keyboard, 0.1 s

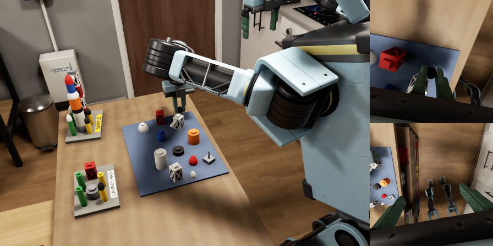R 229 425 1107, 0 100 0, 85 0 52, 110. L -61 709 1081, -1 100 0, 97 1 26, 18. Base. Camera 768, -3 58 81, 100 6 0

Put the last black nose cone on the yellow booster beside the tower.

L> a10 r14 s14 x18
